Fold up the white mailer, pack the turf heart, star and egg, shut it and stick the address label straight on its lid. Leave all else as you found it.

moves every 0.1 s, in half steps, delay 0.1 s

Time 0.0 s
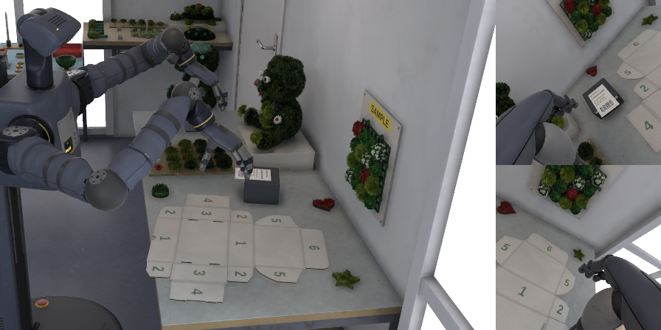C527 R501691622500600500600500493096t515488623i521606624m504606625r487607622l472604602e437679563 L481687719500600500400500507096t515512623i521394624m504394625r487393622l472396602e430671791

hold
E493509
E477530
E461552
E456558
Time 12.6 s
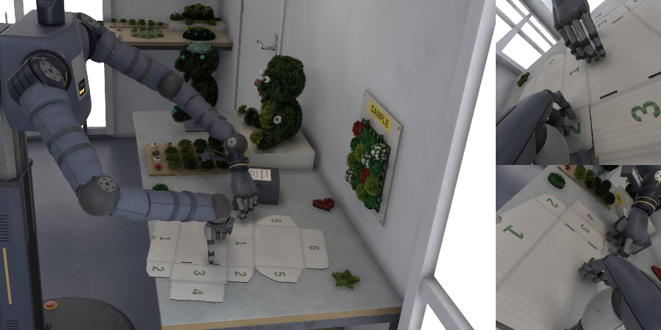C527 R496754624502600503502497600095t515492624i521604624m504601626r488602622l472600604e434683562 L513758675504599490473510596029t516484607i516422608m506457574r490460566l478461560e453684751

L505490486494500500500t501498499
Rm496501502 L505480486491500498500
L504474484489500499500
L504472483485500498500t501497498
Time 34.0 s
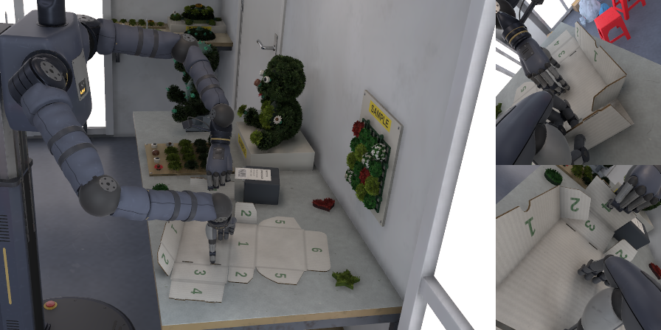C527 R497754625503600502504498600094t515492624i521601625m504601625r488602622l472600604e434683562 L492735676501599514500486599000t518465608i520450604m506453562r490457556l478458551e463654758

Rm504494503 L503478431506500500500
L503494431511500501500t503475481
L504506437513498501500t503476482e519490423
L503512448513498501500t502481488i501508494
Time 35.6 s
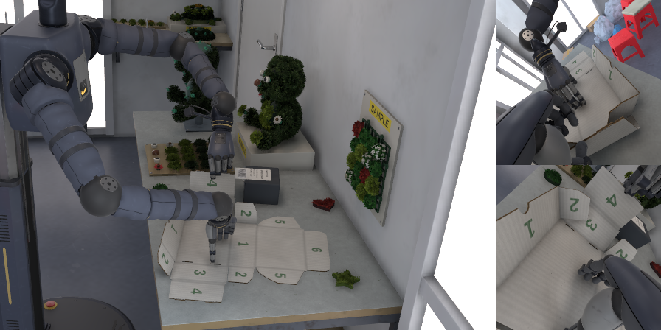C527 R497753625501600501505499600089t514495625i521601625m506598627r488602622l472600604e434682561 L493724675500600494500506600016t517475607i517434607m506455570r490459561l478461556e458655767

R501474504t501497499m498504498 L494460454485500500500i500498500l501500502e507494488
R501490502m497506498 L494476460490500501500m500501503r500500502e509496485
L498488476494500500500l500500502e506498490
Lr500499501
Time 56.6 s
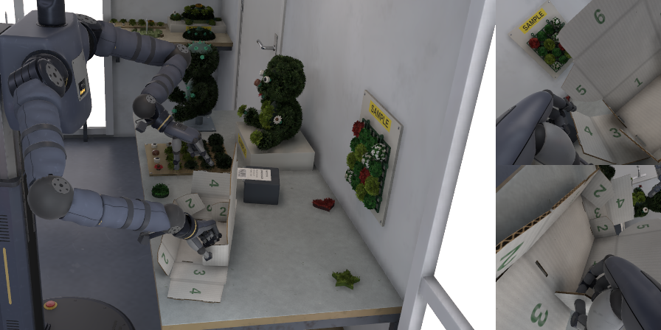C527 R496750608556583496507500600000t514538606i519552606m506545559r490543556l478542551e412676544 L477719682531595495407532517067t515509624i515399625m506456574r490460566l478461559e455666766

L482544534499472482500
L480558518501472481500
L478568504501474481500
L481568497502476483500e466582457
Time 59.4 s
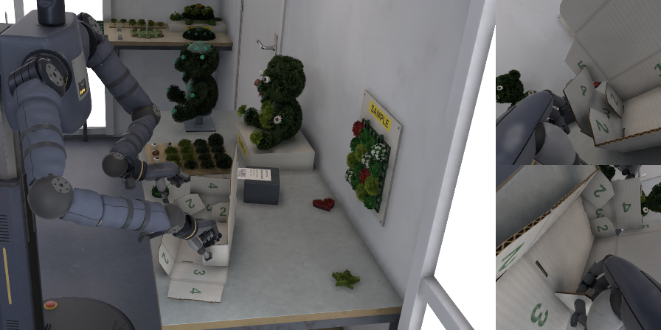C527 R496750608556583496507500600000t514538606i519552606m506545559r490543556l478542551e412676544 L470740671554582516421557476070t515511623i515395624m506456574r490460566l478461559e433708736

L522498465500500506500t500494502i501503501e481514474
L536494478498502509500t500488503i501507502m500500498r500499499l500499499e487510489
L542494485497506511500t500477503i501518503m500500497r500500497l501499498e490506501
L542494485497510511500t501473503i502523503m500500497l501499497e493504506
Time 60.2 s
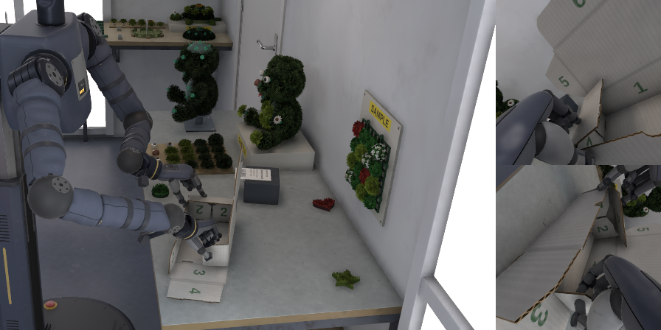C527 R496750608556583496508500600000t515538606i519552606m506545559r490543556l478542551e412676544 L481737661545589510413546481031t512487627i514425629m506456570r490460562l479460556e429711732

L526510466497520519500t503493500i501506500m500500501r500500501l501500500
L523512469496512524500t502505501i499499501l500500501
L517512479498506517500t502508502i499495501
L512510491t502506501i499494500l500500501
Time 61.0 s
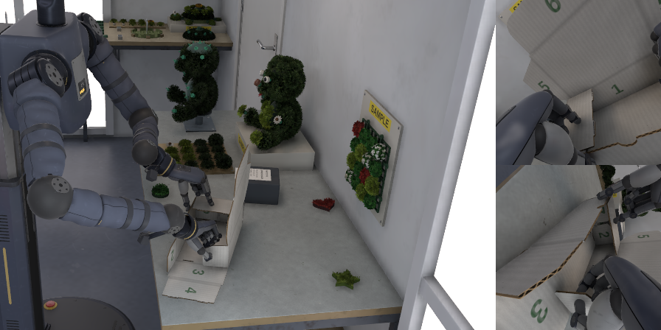C527 R496750607556583496508500600000t514537606i519551606m506545559r490543556l478542551e412676544 L485737654532595502405532494040t512494627i514421629m507456570r491460562l479460556e433709731

Lt502486500i501504500m500500501r499499501l500501501
Lt500497500i500498502m500500502r500500502l500500501
L510504499501502502500i500501501l500500501
L522504498499508502500i500493499r500500501
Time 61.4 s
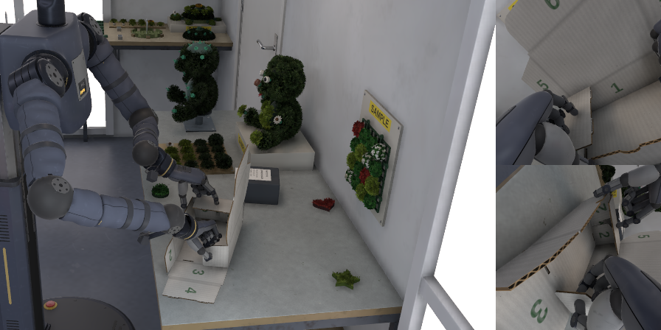C527 R496750607556583496508500600000t514537606i519551606m506545559r490543556l478542551e412676544 L485738654531595502405532494050t516498626i515409626m507456573r490460565l478461559e433709731

L532504498499514502500
L534504497501516504500i500499500
L528504497501512502500e518486514
Lt499497500
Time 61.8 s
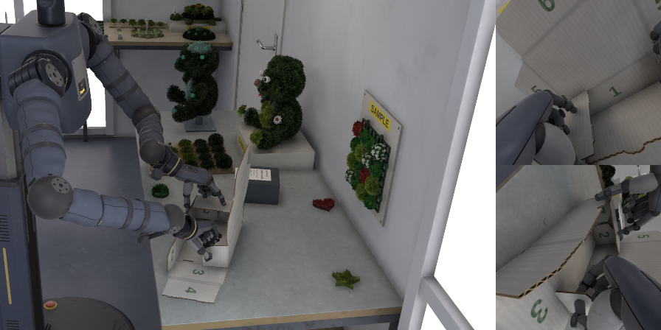C527 R496750607556583496508500600000t514537606i519551606m506545559r490543556l478542551e412676544 L490738654530595499405530502063t516507624i515402625m506456574r490460566l478461560e435707734

Li500501500
L508504498t499493501
Lt499493501
L512508499502502506500t499493501
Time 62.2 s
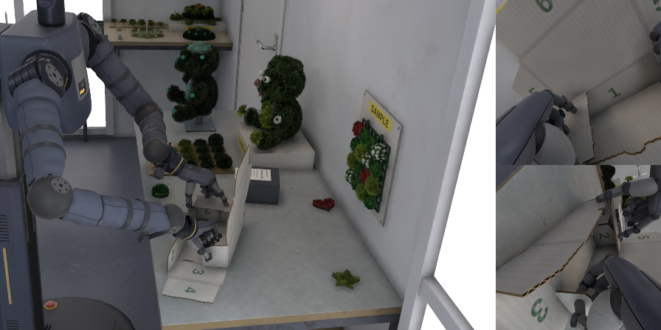C527 R496750607556583496508500600000t514537606i519551606m506545559r490543556l478542551e412676544 L491738654530595498405530504064t515508623i515402625m506456574r490460566l478461560e437706735

L519516503503506518500t500492502
L524524506503506526500i500501501
L522530507502504532500t500493502
L518532506503502534500t500492501i500502501
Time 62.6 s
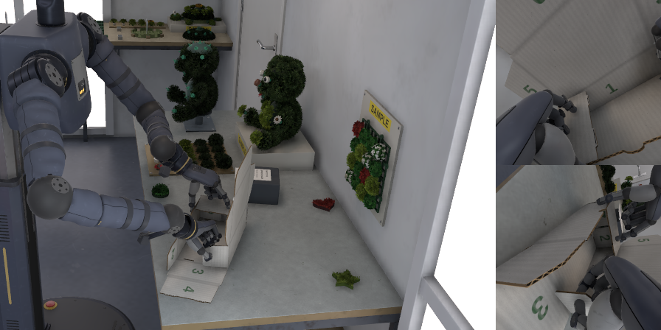C527 R496750607556583495508500600000t514537606i519551606m506545559r490543556l478542551e412676544 L493740654520598499402520508062t515506624i515401625m506456574r490460566l478461560e438704735

L516532506505500534500
L514530507503498528500t500493501i500503501
L512522505502498516500t500492502i500507502m500500499r500500499l501500499
Lt500490502i499508501m500500497r500500497l501500497
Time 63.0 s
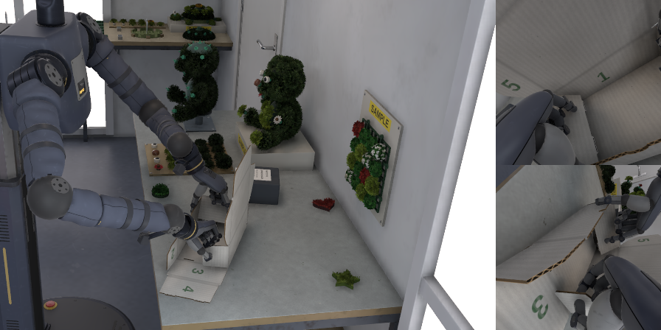C527 R496750607556583495508500600000t514537606i519551606m506545559r490543556l478542551e412676544 L493744655498600500400498509064t515507623i516400625m506456574r490460566l478461560e441703733

Lt500491502i499507501
Lt500487502i499509501m500500497r500500497
Li499506501m500500497r500500498l500500498
L507512504502506508500t500490503i499504501m500500498
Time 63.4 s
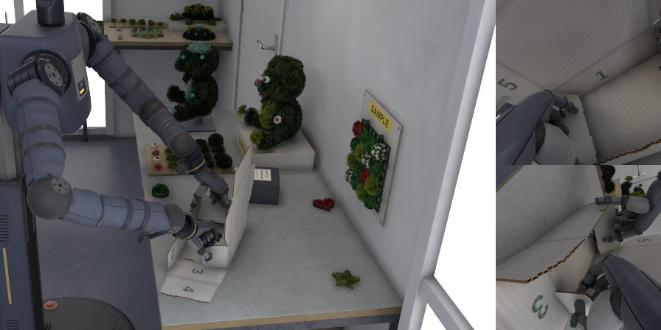C527 R496750607556583496508500600000t514537606i519551606m506545559r490543556l478542551e412676544 L493744655496600500401496509062t515508623i517404626m506456571r490460563l479461557e441702733

L503508503504518514500t500494502i499499500m500500502r500500501l500500501e514486513
L502506508503528512500t499504500i498490498m500500505r500500502
L502506514502532508500t499503499i499492498
L503506518501534504500t499508498i499489497r500500502l500500502
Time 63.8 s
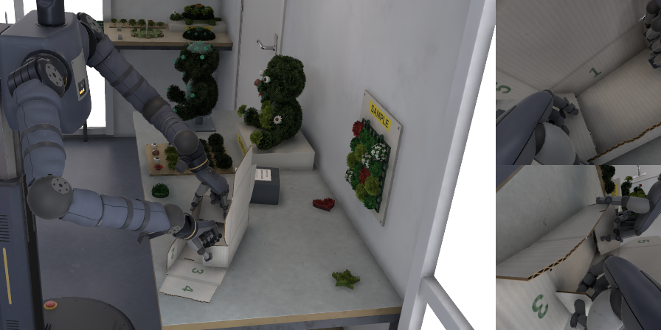C527 R496750607556583496508500600000t514537606i519551606m506545559r490543556l478542551e412676544 L492744656490599502403490522059t516505625i516405627m507456572r490460563l479461557e443700735

L503506518501536502500t499502499i499495498r500500502
L506504515501536502500t499504499i499494498l500500502
L508504514502536501500t500499500i499498499
L510506514502536501500t500501500i499498499r500499501
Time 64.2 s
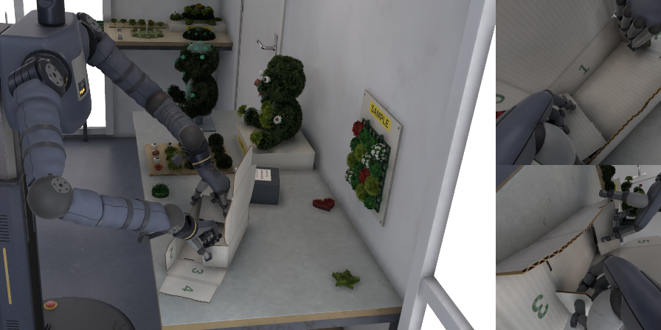C527 R496750607556583495508500600000t514537606i519551606m506545559r490543556l478542551e412675544 L492744660490599505412489547071t515511623i515395624m506456574r490460565l478461559e444698743

L510508514501534502500t499498500i499501500
L512508513501534502500i500502501r500499501
L512508513501536502500t499494502i500506502
L511508512501534502500i500507502e513478517
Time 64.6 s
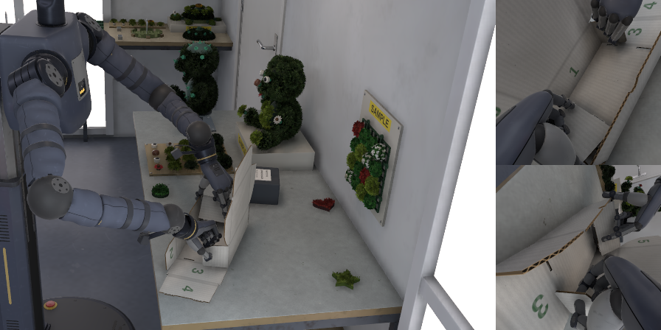C527 R496750607556583496508500600000t514537606i519551606m506545559r490543556l478542551e412675544 L493744663492599508428489568071t515511623i515393623m506456574r490460566l478461560e446694748

L514510505501528502500t501495501i500508502
L515510500501526502500t500494501i500508502
L513510501501526502500t500487502i500515504m500500498r500500497l501500498
L513508501501526502500t501479502i501523503m500500497l501500497
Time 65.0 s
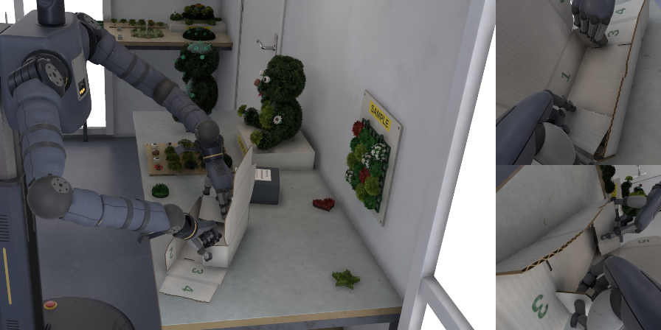C527 R496750607556583495508500600000t514537606i519551606m506545559r490543556l478542551e412675544 L495744664495599510445489583062t515505625i515400625m507456574r490459566l478461560e449690750

L515508500501528504500t501473500i501530501m500500497r500500497
L515510500503528503500t501482500i501522500m500500497r500500497l501500497
L513508501502526501500t500496500i500508499m500500497r500500497
L513508503501526502500t499517498i499486496m500501504r500500502l500500502
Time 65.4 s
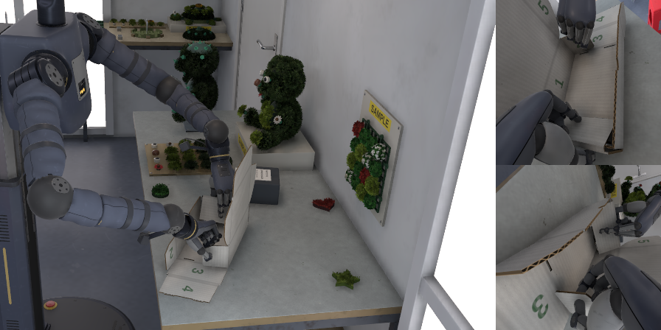C527 R496750607556583496508500600000t514537606i519551606m506545559r490543556l478542551e412675544 L497744664496599511464489592024t516479626i516424628m507456570r490459563l479461557e452688748

L515508502501526502500t499508499i499491497m500500505r500500504l500500502
L514506498502524501500t500497498i499504496m500500503l500501502
L511510495502522501500t500503499i499500498m499499504l500500502
L509510494502520501500t500504499i500499500
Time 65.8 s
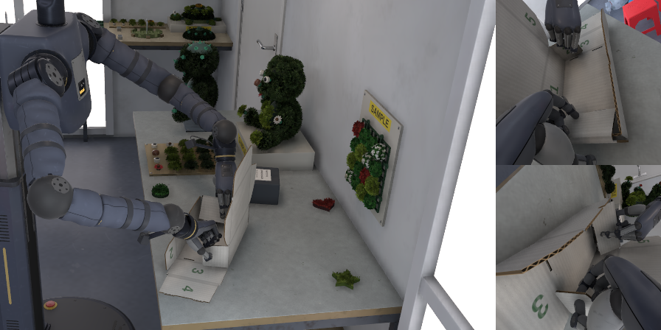C527 R496750607556583495508500600000t514537606i519551606m506545559r490543556l478542551e412675544 L499744664498599511482488598035t515487625i515416625m507457572r490460565l479461558e454686746

L509506494502518501500t500503500i501500501
L511506493502518501500t500499500m500500501
L511506493502518501500i500502501
L510504491502518501500t500496500i500505501m500500499
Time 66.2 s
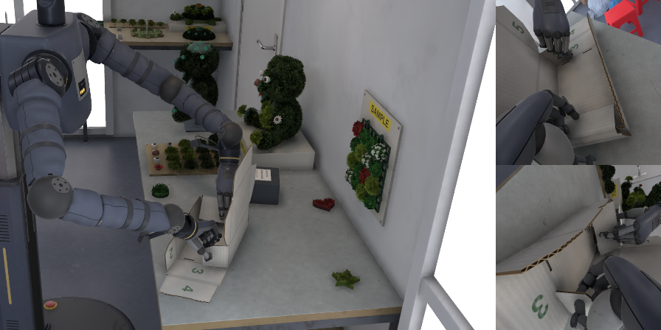C527 R496750607556583495508500600000t514537606i519551606m506545559r490543556l478542551e412675544 L501745663500599513496487599037t515488625i515417625m506456575r490460566l479461559e455685742

L510504491502518501500t500493499i500508500m500500497r500500499l500500499
L510504491502518499500r500500498l500500498
L511504493502518499500t500493499i500508499m500500497r500500497
L509504494504512501500t500494500i500507499m500500497l500499498
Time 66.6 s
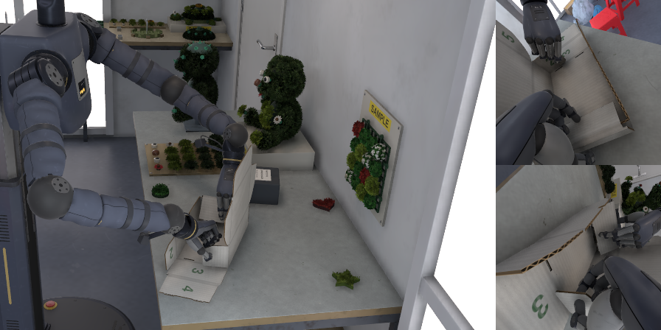C527 R496750607556583496508500600000t514537606i519551606m506545559r490543556l478542551e412675544 L502745661502599514510486598028t515482624i515423625m506456573r490460565l479461558e457683737

L507506494506504500500t500495500i500507499
Lt500494499i501506499
L505506495504500499500t500491499i501507499
L504506493506500500500t500489498i501507499r500499499
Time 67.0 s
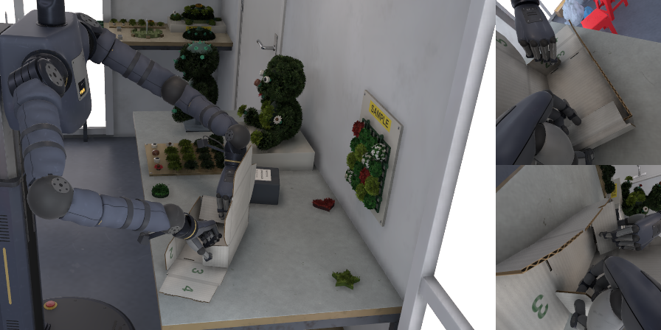C527 R496750607556583495508500600000t514537606i519551606m506545559r490543556l478542551e412675544 L502745661503598517515483597023t515480624i515428625m506456570r490460563l478460556e458682734

Lt500489498i500508499m500500499l501500499
L505504495496500501500t500486498i500508499r500499498
L506502499486500502500t501485497i501508499
L507502502478500504500t501483497i501508499m500500499l500500499
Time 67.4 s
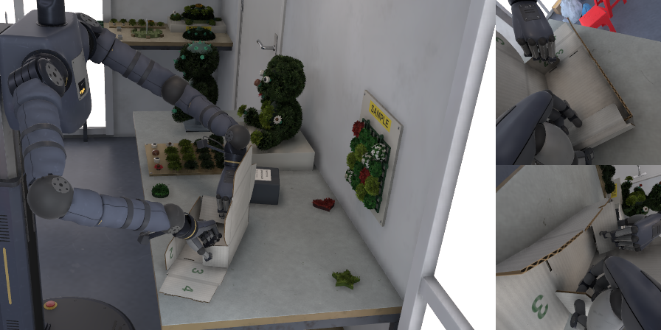C527 R496750607556583495508500600000t514537606i519551606m506545559r490543556l478542551e412675544 L502745661503598518515481597020t516479624i515432624m506456569r490459562l479460556e458682733

L507504504474500505500t500481496i501509498r499500499
L508504506471500507500t500481496i501510498m500500499l500500499
L508506506469500508500t500482495i501512497m500500499r500500499
L508506506470500506500t500482495i501513497r500500499l500500499
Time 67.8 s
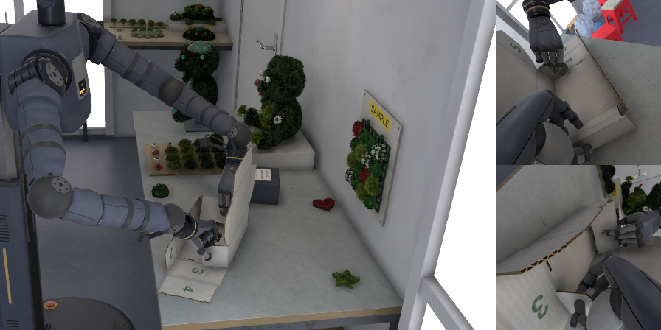C527 R496750607556583495508500600000t514537606i519551606m506545559r490543556l478542551e412675544 L503744662500600500516500599012t516473624i516436624m506456568r490459560l479460555e455686739

L508506506474500505500t500482495i502513496m500499499r500499498e484516519
L507506502482500503500t500481494i502514495m500499499l500499499
Lt500481494i502515495
Lt500481494i502515495m500500499l500499499
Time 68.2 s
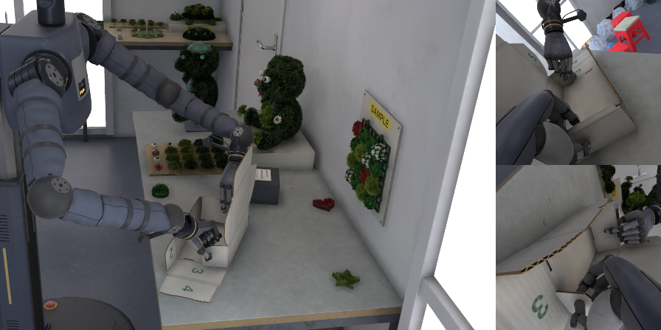C527 R496750607556583495508500600000t514537606i519551606m506545559r490543556l478542551e412676544 L503744663498598482516518597004t517467623i516440624m506455566r490458559l478460554e452690743

L505506495t500480493i502514495r500500499
L505506495499500502500t501478492i503515494
Lt501478491i503516493m500500499l501500499
Lt501477491i503517493r500499499
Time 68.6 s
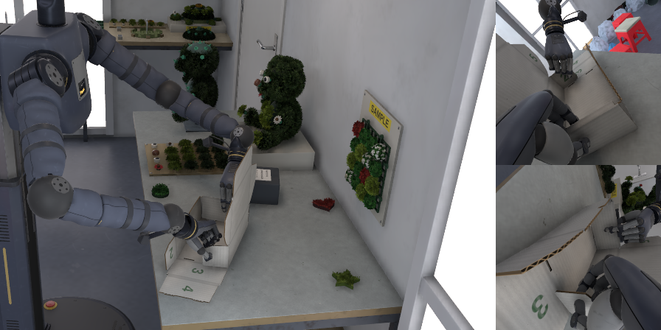C527 R496750607556583495508500600000t514537606i519551606m506545559r490543556l478542551e412676544 L503744664498598482516519597000t517465623i516444623m506455565r490458558l478459553e452690743

Lt501477490i503518492m500500499
Lt501476490m500500499r500499499l500500499
Li502518491r500500499
Li497518491
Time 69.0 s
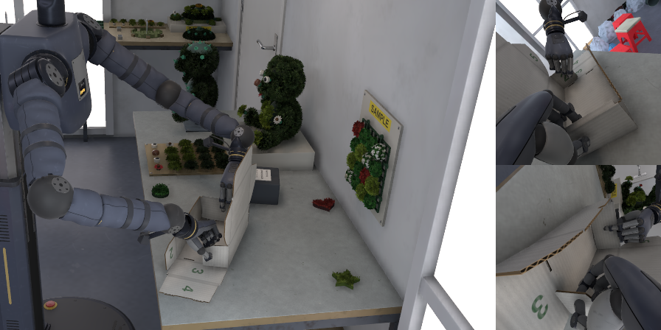C527 R496750607556583495508500600000t514537606i519551606m506545559r490543556l478542551e412676544 L503744664498598481515519597000t517463622i523445624m506455564r490457557l479459552e452690743

hold
R492532502t506519488i503489491m500500503 L503504495t501483493i498513494m500500499
R492520502t505514491i502493494 L508500500t503487496i501508497
R492512502t504512494i501495496 L509504502t504490497i501505498
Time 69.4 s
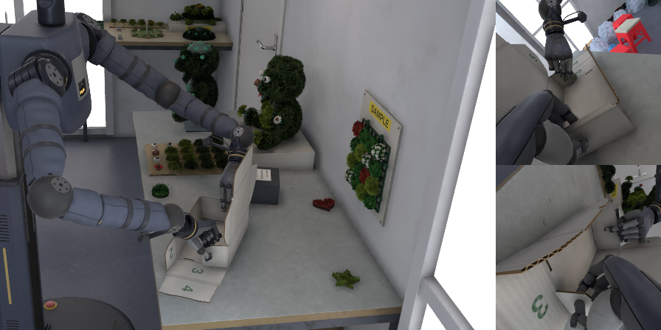C527 R496750607556583495508500600000t514537606i519551606m506546559r490543556l478542551e412676544 L503745664497598481515519597000t514463622i516444623m506455563r490457556l478459551e451690743

R492504502t504509495i501497497 L504512501t503493498i500504499
R492500502t504508496i501498498 L499520498t503495498i500503499
Rt503506497i501498498 L497526497t503496499i500502499
Rt501505497i500498498 L497534495t502497499i500500499
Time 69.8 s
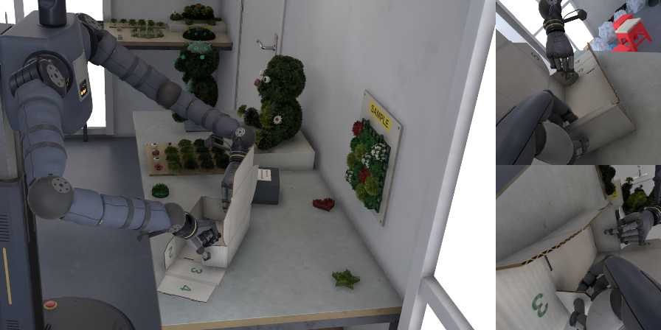C527 R495750607554584496507500600000t516538606i519553607m506546561r490543556l478542551e412675543 L504745664498598481516519597000t515463622i516443624m506454562r490457556l478459551e451690743

Rt501504497 L497538495t500497500i500501500
Rt501503498i500499499 L497540497t500496499
L498544499m500501503
Rt500505498i500497499 L496544499i500499500
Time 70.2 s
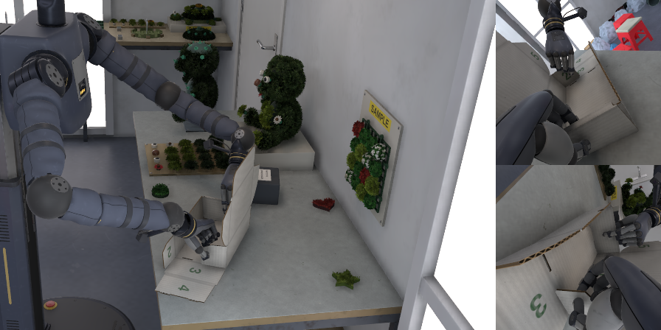C527 R495749607554584496507500600000t517538606i519553607m506546562r490543556l478542551e412675543 L504746663499598480516520597004t516468624i516444624m506454559r490457556l478459551e451690742

Rt500504498m500499501 L496544501t500494499i500499500
Rr500500501
Ri501497498 Lm500500505
Rm500500501 L506504499500500500500
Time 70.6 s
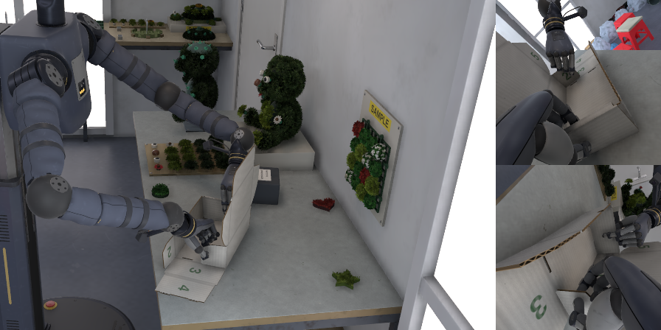C527 R494749608554584496507500600000t517538606i519553607m506545562r490543556l478542551e412675544 L504746662499598480516520597005t515470624i516444624m506455559r490457556l478459551e451691741

Lr500500501
Lt500493498i500502500l500500501
hold
Lm500501502
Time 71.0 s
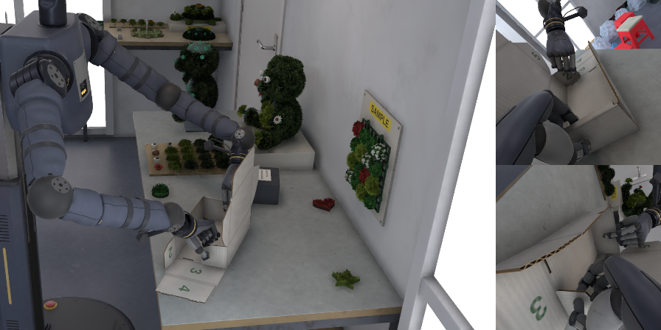C527 R495750607554584496507500600000t517538606i520553607m506545562r490543557l478542551e411675543 L505745662500598479516520597004t516468624i516443624m506455562r490457557l478459551e451691742

hold
R504500501 L494514500502500506500t500493499
R504498501 L487520505504500509500
R504498501 L486514508
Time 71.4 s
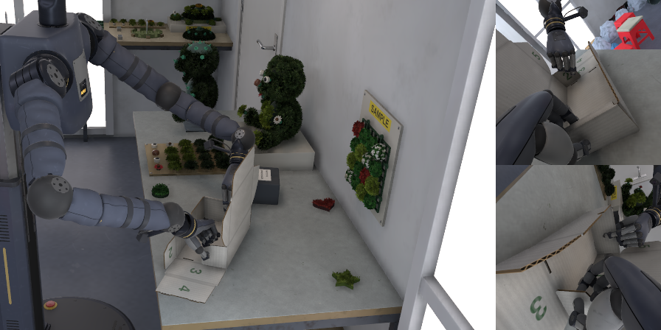C527 R495750607554584496507500600000t517538606i520553607m506545562r490543557l478542551e412675543 L505745662499598479516520597003t515468624i516445624m506455562r490457557l478459552e451691742

R504500501 L490506509t501493498
L493502506
Lt502493498i501503499
hold
